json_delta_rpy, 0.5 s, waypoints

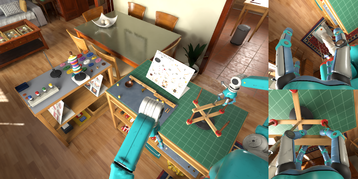R 228 -680 236, -1 3 -100, -97 -25 0, 50, tips 0 -32 123, 32 0 123, 0 32 123, -31 0 123. L 418 -14 493, 0 0 -100, -1 -100 0, 126, tips 0 73 123, 73 0 123, 0 -73 123, -73 0 123. Base. Camera 267 229 1133, 45 -48 -76, -74 -67 -2

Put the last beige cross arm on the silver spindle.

{"right": {"position": {"x": 2.8, "y": 1.2, "z": 35.6}, "rotation": {"roll": 0.0, "pitch": 0.1, "yaw": -0.5}, "thumb": {"thumb_x": 0.0, "thumb_y": 0.5, "thumb_z": 0.0}, "index": {"index_x": 0.1, "index_y": 0.0, "index_z": 0.8}, "middle": {"middle_x": 0.0, "middle_y": 0.3, "middle_z": 0.3}, "ring": {"ring_x": -0.1, "ring_y": 0.0, "ring_z": 0.3}}, "left": {"position": {"x": 0.1, "y": -0.1, "z": 0.0}, "ring": {"ring_x": -0.1, "ring_y": 0.0, "ring_z": 0.0}}}
